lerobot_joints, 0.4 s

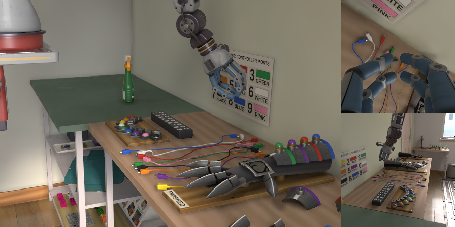R joints 0 56 109 46 -23 10, 782 -67 177, 50 -28 -82, 39 -78 50, 10, tips 18 -15 145, 18 11 145, -18 11 145, -18 -11 145. Torso joints 599. Base. Camera 81 -1144 451, 39 88 -26, 92 -40 1
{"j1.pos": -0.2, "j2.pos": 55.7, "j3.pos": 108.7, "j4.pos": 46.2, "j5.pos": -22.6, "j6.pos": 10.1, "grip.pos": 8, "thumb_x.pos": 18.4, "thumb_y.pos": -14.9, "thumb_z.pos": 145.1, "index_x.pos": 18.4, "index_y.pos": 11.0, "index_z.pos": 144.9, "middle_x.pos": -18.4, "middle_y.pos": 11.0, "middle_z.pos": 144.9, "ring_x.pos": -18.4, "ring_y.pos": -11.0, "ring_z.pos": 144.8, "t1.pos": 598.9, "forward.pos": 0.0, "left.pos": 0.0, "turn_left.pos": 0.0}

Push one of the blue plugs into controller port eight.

{"j1.pos": -7.8, "j2.pos": 62.9, "j3.pos": 105.5, "j4.pos": 55.5, "j5.pos": -37.7, "j6.pos": 37.1, "grip.pos": 14, "thumb_x.pos": 18.4, "thumb_y.pos": -16.8, "thumb_z.pos": 146.7, "index_x.pos": 18.4, "index_y.pos": 16.7, "index_z.pos": 146.7, "middle_x.pos": -18.4, "middle_y.pos": 16.7, "middle_z.pos": 146.7, "ring_x.pos": -18.4, "ring_y.pos": -16.7, "ring_z.pos": 146.7, "t1.pos": 598.9, "forward.pos": 0.0, "left.pos": -0.2, "turn_left.pos": 0.0}
